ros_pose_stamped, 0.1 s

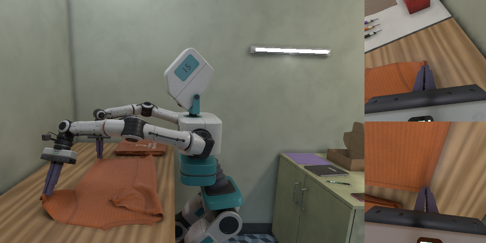R 613 -155 28, 4 0 -100, 99 14 4, 5. L 653 369 70, 15 49 -86, 96 -29 0, 3. Base. Camera 195 1207 518, -6 -98 -19, -100 5 3
right_pose: {position: {x: 0.6132, y: -0.1545, z: 0.0284}, orientation: {x: 0.656, y: 0.755, z: 0.013, w: 0.013}}
right_gripper: {position: 0.0048}
left_pose: {position: {x: 0.6532, y: 0.3691, z: 0.0700}, orientation: {x: -0.776, y: -0.573, z: -0.213, w: 0.157}}
left_gripper: {position: 0.0032}
base: {forward: 0.0000, left: 0.0000, turn_left: 0.000}

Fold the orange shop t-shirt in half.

right_pose: {position: {x: 0.6093, y: -0.1554, z: 0.0366}, orientation: {x: 0.656, y: 0.755, z: 0.016, w: 0.015}}
right_gripper: {position: 0.0028}
left_pose: {position: {x: 0.6416, y: 0.3667, z: 0.0916}, orientation: {x: -0.759, y: -0.591, z: -0.216, w: 0.169}}
left_gripper: {position: 0.0000}
